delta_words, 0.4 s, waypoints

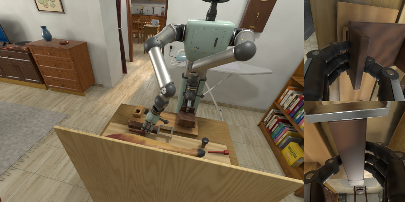R -7 653 618, -32 94 9, -24 1 -97, 34, tips 0 -28 145, 23 23 146, 0 24 147, -23 24 147. L 285 640 786, -7 95 -31, -21 -31 -93, 9, tips 0 12 144, 23 -14 146, 0 -15 146, -23 -15 146. Base. Camera 746, 2 59 81, 100 -4 0

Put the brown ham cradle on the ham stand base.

R up 2 close 15t500527491i500485495m500485496r500485496 L down 9 near 1 tipaway 0 close 9t500476487i500513495m500514495r500514495 B500500500
